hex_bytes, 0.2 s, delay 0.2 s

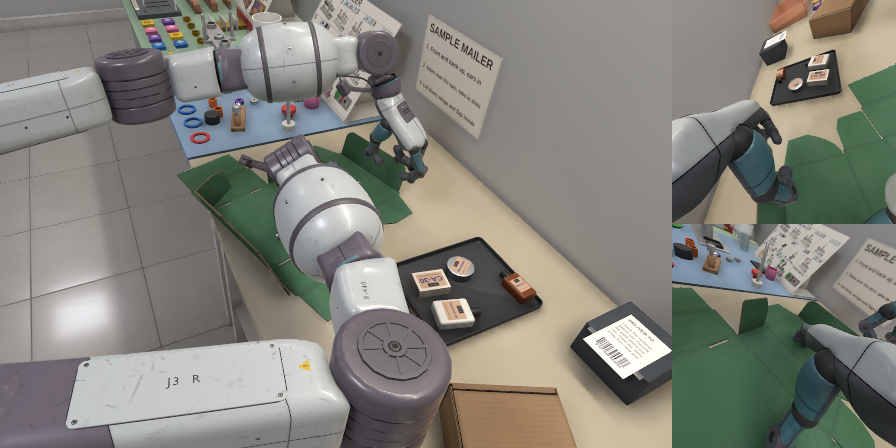R -30 692 793, -7 100 7, 42 -3 91, 119, tips 21 -45 129, 30 160 130, 5 161 131. L 154 604 832, -11 99 8, -82 -13 56, 26, tips 24 -26 133, 25 -90 135, 9 -54 93. Base. Camera 690, 4 68 74, 100 -6 0

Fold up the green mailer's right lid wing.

7FF8067F37E680E7EE0007FD80080C80080080080080080088E64487D8008227ACC7F8008008008008008008008008007FF8007FD
